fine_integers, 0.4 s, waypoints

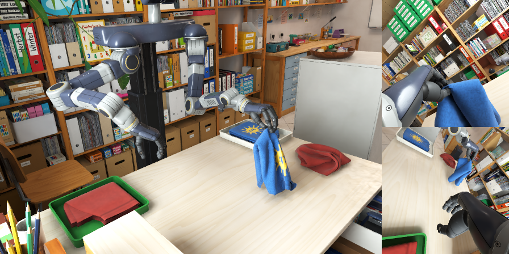R 430 -339 222, 0 0 -100, 48 88 0, 41, tips 15 19 125, 21 75 126, 4 74 125, -13 75 122, -28 77 109. L 680 44 265, 65 -2 -76, -76 2 -65, 0, tips 16 -40 125, 21 -54 126, 2 -48 126, -12 -47 122, -28 -49 109. Base. Camera 1251 -853 717, -70 61 -38, 67 74 -5
43046,-33922,22172,-7782,-30430,57,4064,1497,1886,12463,2094,7461,12571,403,7440,12537,-1252,7490,12170,-2783,7654,10914,67999,4414,26465,-17938,18337,-6783,0,1592,-4040,12490,2098,-5350,12632,181,-4839,12599,-1233,-4733,12198,-2792,-4874,10912,0,0,0

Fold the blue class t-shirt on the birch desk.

43028,-33891,22186,-7727,-30490,35,4001,1546,1832,12374,2089,7452,12572,358,7479,12502,-1219,7372,12254,-2774,7661,10911,63228,3908,24255,-18273,18652,-6379,0,1904,-7487,10686,1927,-3281,11681,483,-3791,11972,-1231,-4732,12196,-2770,-4959,10908,2,3,-1
